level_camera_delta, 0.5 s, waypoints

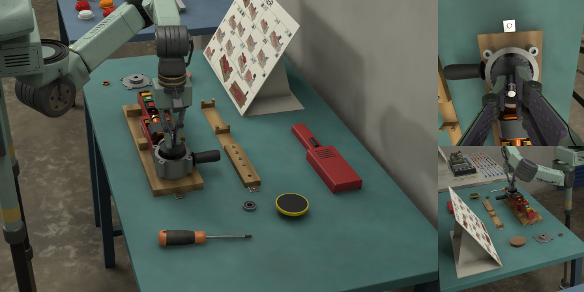R -84 853 1328, 0 100 0, -97 0 -23, 10. Base. Camera 974, 2 55 83, 100 -3 0

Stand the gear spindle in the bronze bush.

R499508500500502500491
